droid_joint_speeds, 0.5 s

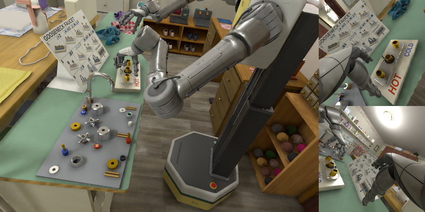R joints 59 66 -86 87 20 31 53, 699 -210 1031, 27 55 -79, 35 70 62, 104, tips 9 -10 133, 25 112 135, 6 113 135, -11 113 131. L joints 39 45 -59 124 23 -80 64, 578 120 951, 0 0 -100, -97 24 0, 98, tips 9 7 134, 25 -107 137, 7 -110 135, -11 -43 71. Torso joints 811. Base. Camera 266 935 1479, 11 -75 -66, -96 -25 12

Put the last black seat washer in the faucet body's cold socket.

[0.00, 0.00, 0.00, 0.00, 0.00, 0.00, 0.00, 0.00, 0.000, 0.000, 0.000, 0.000, 0.000, 0.000, 0.000, 0.000, 0.000, 0.000, 0.000, 0.000, -0.42, 0.63, 0.16, 0.45, 0.01, 0.34, -0.08, 0.38, 0.007, -0.033, 0.000, 0.000, 0.024, -0.001, 0.000, 0.034, -0.001, 0.000, 0.000, 0.000, -0.002, 0.000, 0.000, 0.000]
